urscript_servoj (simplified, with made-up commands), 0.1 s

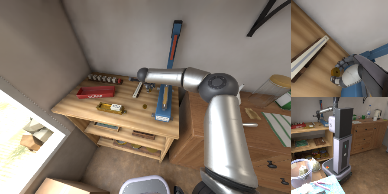R joints 120 21 52 81 -96 -69 94, 615 -97 845, 0 0 -100, 82 -57 0, 22, tips 13 22 104, 20 56 105, 6 56 106, -8 36 46. Torso joints 608. Base. Head -7 46. Camera 132 -11 1282, 69 -8 -72, -12 -99 0
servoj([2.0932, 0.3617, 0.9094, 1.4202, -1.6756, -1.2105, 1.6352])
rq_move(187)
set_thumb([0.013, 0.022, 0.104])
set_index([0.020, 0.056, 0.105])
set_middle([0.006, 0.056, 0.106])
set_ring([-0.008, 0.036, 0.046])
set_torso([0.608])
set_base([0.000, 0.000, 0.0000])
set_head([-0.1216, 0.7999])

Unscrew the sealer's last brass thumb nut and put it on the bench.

servoj([2.0486, 0.3178, 0.8821, 1.3917, -1.6804, -1.2183, 1.7342])
rq_move(234)
set_thumb([0.013, 0.033, 0.102])
set_index([0.019, 0.052, 0.104])
set_middle([0.005, 0.051, 0.104])
set_ring([-0.008, 0.036, 0.047])
set_base([0.000, 0.000, 0.0005])
set_head([-0.1229, 0.7993])
